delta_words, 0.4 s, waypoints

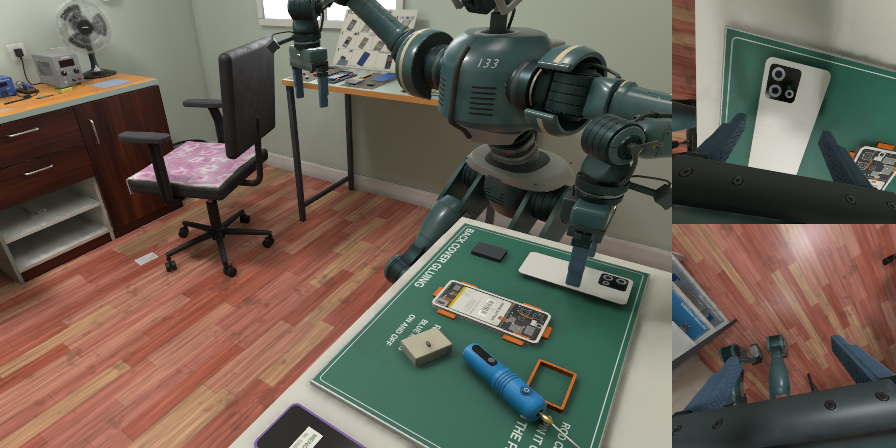R -78 299 1176, 0 100 0, -54 0 84, 110. L 376 448 623, 0 100 -1, -60 0 -80, 89. Base. Camera 492, -3 49 87, 100 5 0

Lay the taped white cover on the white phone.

R right 0 L left 3 down 17 tipaway 0 B500500500
